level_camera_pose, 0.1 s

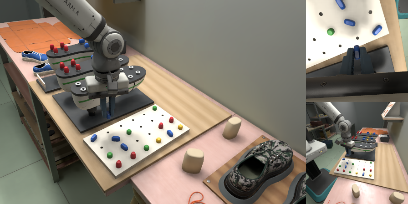R -95 454 553, 0 100 -1, -92 -1 -39, 11. Camera 558, 5 59 81, 100 -9 0
R476613388500600499408499461011

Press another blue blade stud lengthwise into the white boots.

R477603392500600500402500478000
